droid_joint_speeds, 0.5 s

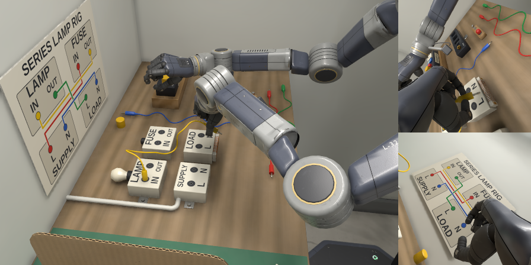R joints 32 42 -38 47 127 -37 -130, 738 -217 144, 83 20 -52, 32 59 74, 15, tips 17 26 106, 17 68 108, 6 43 75, -10 40 66, -21 39 59. L joints 8 62 -71 64 76 -59 -48, 545 -86 103, 18 0 -98, -1 100 0, 1, tips 17 -34 106, 19 -56 108, 7 -45 63, -10 -43 56, -22 -42 51. Torso joints 589. Base. Camera 467 650 698, 11 -77 -63, -99 -13 -1

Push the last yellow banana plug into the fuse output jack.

[0.00, 0.00, 0.00, 0.01, 0.00, 0.00, 0.01, 0.84, 0.000, 0.000, 0.000, 0.000, 0.000, 0.000, 0.000, 0.000, 0.000, 0.000, 0.000, 0.000, 0.000, 0.000, 0.000, -0.17, 0.01, -0.14, -0.15, -0.83, 0.85, 0.03, 0.99, 0.000, 0.000, 0.000, 0.000, 0.000, 0.000, 0.000, 0.000, 0.000, 0.000, 0.000, 0.000, 0.000, 0.000, 0.000, -0.002, 0.000, 0.000, 0.000]
